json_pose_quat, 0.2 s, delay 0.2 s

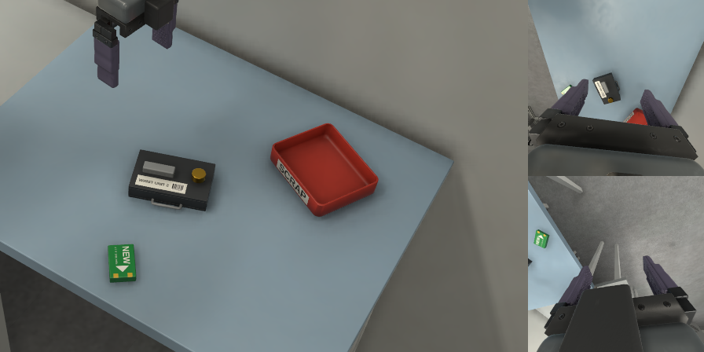R 387 70 183, 0 0 -100, 0 -100 0, 94. L 310 476 182, 0 0 -100, 0 100 0, 94. Base. Camera 876 -176 975, -30 58 -76, 79 59 13
{"right": {"position": [0.387, 0.070, 0.183], "rotation": [0.001, -1.000, 0.000, -0.001], "gripper": 0.094}, "left": {"position": [0.310, 0.476, 0.182], "rotation": [0.000, 0.000, 1.000, 0.000], "gripper": 0.094}, "base": [0.000, 0.000, 0.000]}

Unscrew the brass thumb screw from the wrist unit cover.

{"right": {"position": [0.386, 0.069, 0.183], "rotation": [0.000, -1.000, 0.000, 0.000]}, "left": {"position": [0.309, 0.476, 0.182]}, "base": [0.054, 0.038, -0.064]}
